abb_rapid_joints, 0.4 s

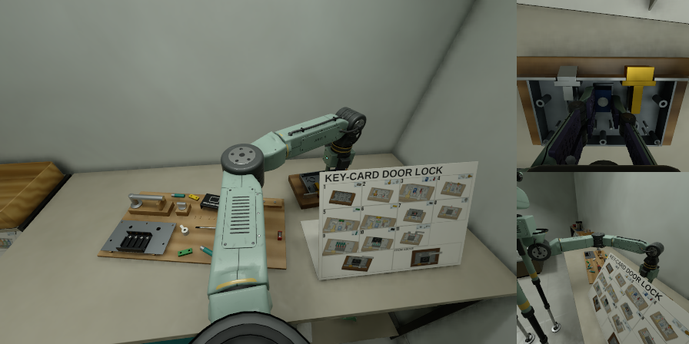R joints -4 93 88 72 -93 -93 106, 747 -333 820, -2 0 -100, -9 100 0, 21. Torso joints 611. Base. Camera 240 -9 1348, 74 -8 -66, -10 -99 0
MoveAbsJ [-3.8,92.6,87.9,72.1,-93.0,-93.2,106.2], vmax, fine, tool0;
g_MoveTo 20.9;
Set_torso [610.8];
Set_base [0.0,0.0,0.0];

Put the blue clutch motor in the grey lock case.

MoveAbsJ [-3.9,92.5,87.9,72.2,-92.9,-93.1,106.2], vmax, fine, tool0;
g_MoveTo 35.9;
Set_base [0.0,0.2,0.0];
